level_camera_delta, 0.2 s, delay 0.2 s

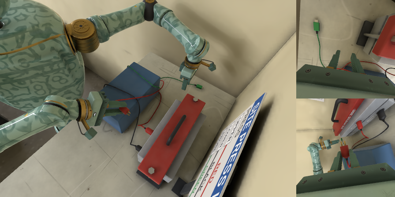R -79 514 291, 78 52 36, -37 84 -40, 22. L 205 625 489, 0 99 -12, -51 -11 -85, 34. Base. Camera 742, 3 84 54, 100 -3 0

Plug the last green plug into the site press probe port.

R500500500500500500478 L582536564505490486500 B500500500
